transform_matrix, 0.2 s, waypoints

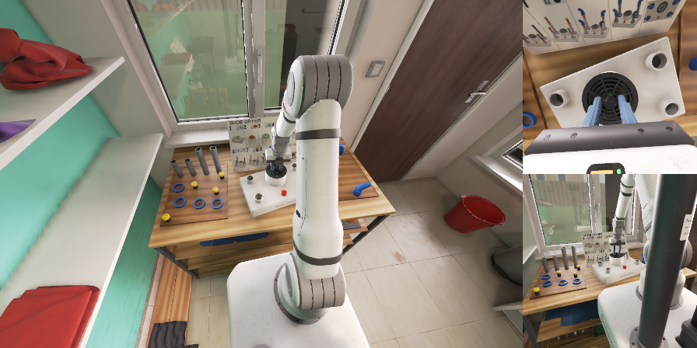R 569 -58 156, 13 -2 -99, -12 -99 0, 30. Base. Head -12 49. Camera 0 134 790, 65 -13 -75, -20 -98 0
matrix: 0.984 -0.116 0.132 0.569 -0.115 -0.993 -0.016 -0.058 0.133 0.001 -0.991 0.156; gripper: 0.030
base: 0.000 0.000 0.000
head: -0.201 0.852

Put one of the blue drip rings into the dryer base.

matrix: 0.984 -0.122 0.127 0.568 -0.121 -0.993 -0.014 -0.058 0.128 -0.001 -0.992 0.166
head: -0.186 0.846
